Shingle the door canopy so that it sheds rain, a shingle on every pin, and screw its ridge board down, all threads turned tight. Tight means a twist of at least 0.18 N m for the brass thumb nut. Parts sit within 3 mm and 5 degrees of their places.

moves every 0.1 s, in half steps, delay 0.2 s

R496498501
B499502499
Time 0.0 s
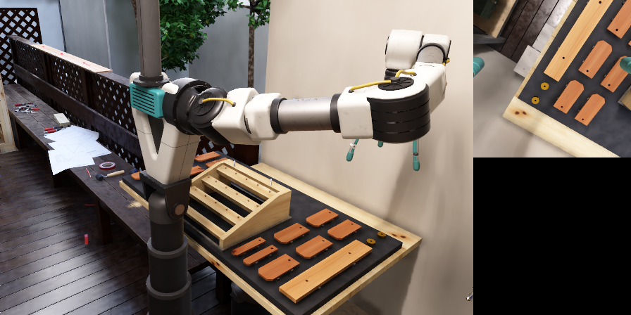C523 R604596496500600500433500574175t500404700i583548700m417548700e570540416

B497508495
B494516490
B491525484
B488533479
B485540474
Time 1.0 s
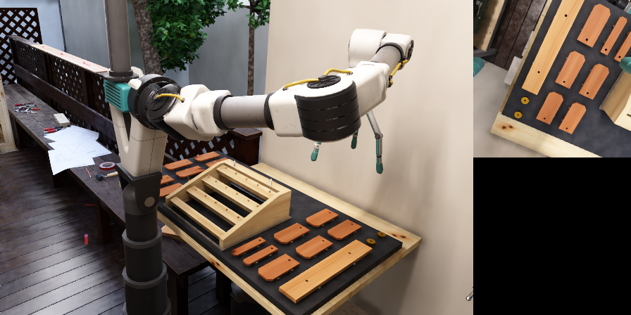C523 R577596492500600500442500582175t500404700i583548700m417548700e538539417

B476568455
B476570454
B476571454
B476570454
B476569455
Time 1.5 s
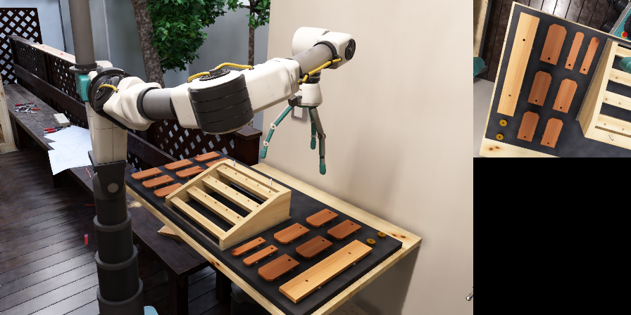C523 R542596491500600500456500590175t500404700i583548700m417548700e493540422

B477566457
R499498498 B478562460
B479557462
B481553465
B483547469
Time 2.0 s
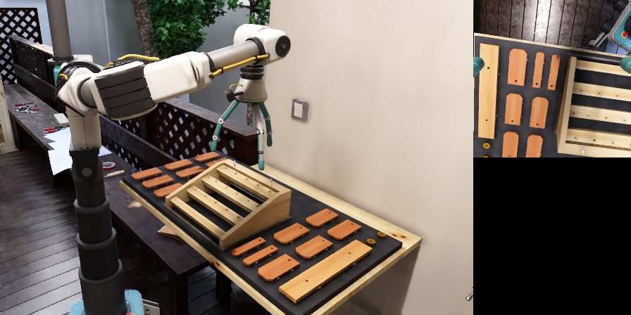C523 R509596496500600500470500595175t500404700i583548700m417548700e449540436

B485540474
B488532479
B491524484
B494516489
B497508495
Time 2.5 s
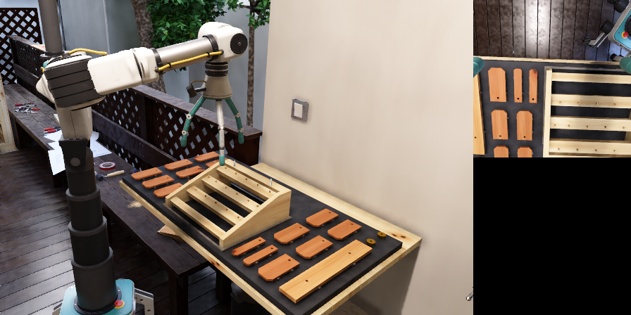C523 R487595502500600500480500598175t500404700i583548700m417548700e417541449

hold
hold
hold
hold
hold
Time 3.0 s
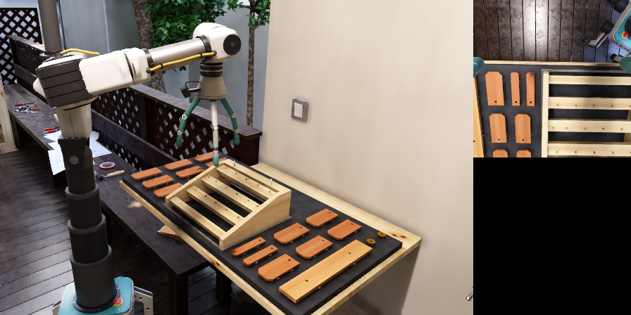C523 R486596501500600500481500598175t500404700i583548700m417548700e415541450

hold
hold
hold
hold
hold
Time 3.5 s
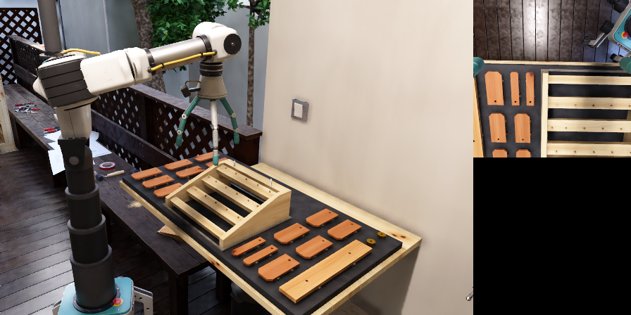C523 R486596502500600500481500598175t500404700i583548700m417548700e415540451

R497500502
R497510502e505540497
R497526502e511574495
R497546502e514602495
R497562499e514614495
R498560501e509602496
R496552501e506588498
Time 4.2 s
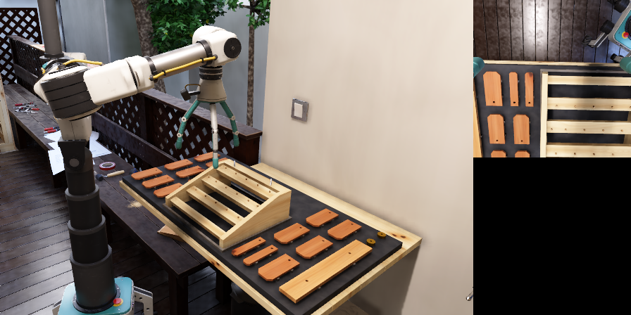C523 R486599502500600500481500598175t500404700i583548700m417548700e417548451

R497550502e506586498
R497552502e507590500
R497550502e511596502
R498538501e514588503
Re511564502
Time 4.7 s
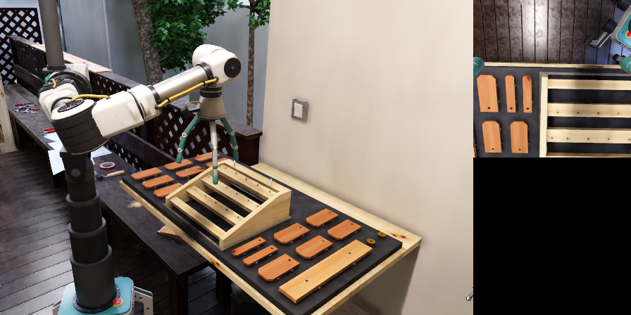C523 R486610502500600500481500598175t500404700i583548700m417548700e419565451

R497506502
hold
hold
hold
hold
